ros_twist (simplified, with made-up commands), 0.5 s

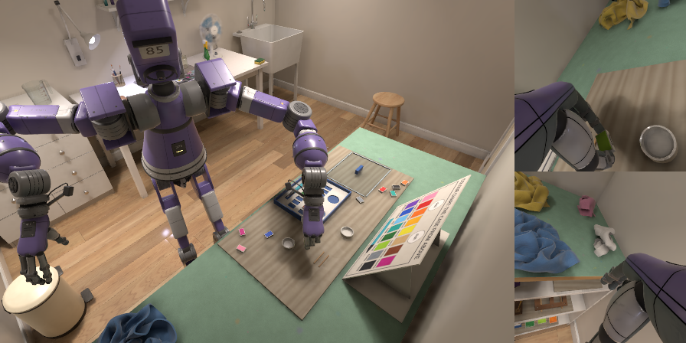R 312 -451 187, 0 0 -100, 91 -42 0, 96, tips 15 -12 123, 21 106 124, 4 106 125, -13 107 122. L 566 234 63, 0 0 -100, -83 55 0, 14, tips 15 -26 124, 16 -66 125, 6 -44 68, -10 -40 60. Base. Camera 967 -173 854, -66 37 -65, 51 86 -3

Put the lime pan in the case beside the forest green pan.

right_twist: {linear: {x: 0.000, y: 0.000, z: 0.000}, angular: {x: 0.00, y: 0.00, z: 0.00}}
right_gripper: {position: 0.096}
right_thumb: {thumb_x: 0.000, thumb_y: 0.000, thumb_z: 0.000}
right_index: {index_x: 0.000, index_y: 0.000, index_z: 0.000}
right_middle: {middle_x: 0.000, middle_y: 0.000, middle_z: 0.000}
right_ring: {ring_x: 0.000, ring_y: 0.000, ring_z: 0.000}
left_twist: {linear: {x: -0.175, y: 0.113, z: 0.012}, angular: {x: -0.01, y: 0.00, z: 0.68}}
left_gripper: {position: 0.000}
left_thumb: {thumb_x: 0.000, thumb_y: 0.000, thumb_z: 0.000}
left_index: {index_x: 0.000, index_y: 0.000, index_z: 0.000}
left_middle: {middle_x: 0.000, middle_y: -0.002, middle_z: -0.005}
left_ring: {ring_x: 0.000, ring_y: -0.002, ring_z: -0.001}
cmd_vel: {linear: {x: 0.000, y: 0.000}, angular: {z: 0.000}}
